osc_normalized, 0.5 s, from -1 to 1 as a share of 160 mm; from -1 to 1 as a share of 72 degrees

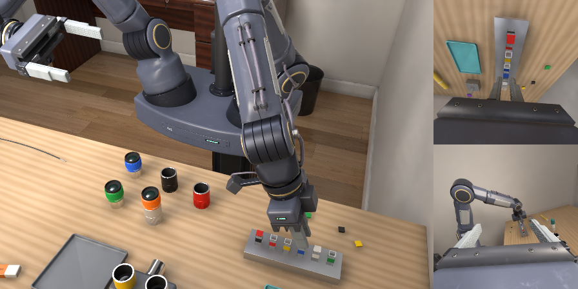R 460 -64 355, -14 99 -7, 97 12 -23, 110. L 460 382 77, -4 38 -93, -99 -11 0, 17. Camera 933 425 662, -70 -33 -63, -42 91 0

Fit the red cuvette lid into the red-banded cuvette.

[0.000, -0.003, 0.000, 0.000, 0.000, 0.000, -1.00, 0.045, -0.437, -0.035, 0.001, 0.000, -0.007, 0.69]
